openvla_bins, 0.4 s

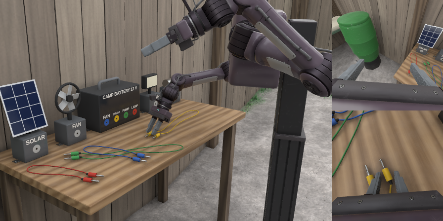R -71 101 1684, -45 89 -11, -66 -25 71, 30. L -47 -158 934, -87 48 10, 2 -18 98, 110. Base. Camera 635, 2 -95 -31

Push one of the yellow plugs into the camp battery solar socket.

128 128 128 128 128 128 0 128 128 128 128 128 128 255 128 128 128
